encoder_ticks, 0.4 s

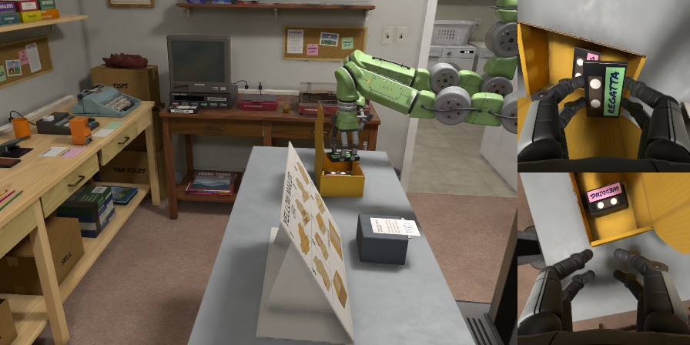R joints 5 2 85 17 65 -127 53, 576 -156 1020, 6 34 -94, 99 -16 0, 29, tips 18 -23 147, 18 23 146, -18 23 146, -18 -23 146. L joints -17 25 53 29 51 -137 -4, 602 40 1007, -1 1 -100, -30 95 1, 52, tips 19 35 146, 18 -33 146, -18 -34 146, -18 34 146. Torso joints 773. Base. Camera 709 1405 1522, 12 -91 -40, -99 -13 1
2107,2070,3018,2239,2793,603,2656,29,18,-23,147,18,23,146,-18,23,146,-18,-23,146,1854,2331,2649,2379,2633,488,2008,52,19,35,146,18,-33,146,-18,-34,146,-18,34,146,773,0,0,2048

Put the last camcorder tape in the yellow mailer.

2106,2069,3020,2239,2794,603,2657,30,18,-23,147,18,23,146,-18,23,146,-18,-23,146,1807,2412,2543,2379,2594,547,1881,37,19,18,143,18,-8,140,-18,-9,139,-18,9,140,773,0,0,2048
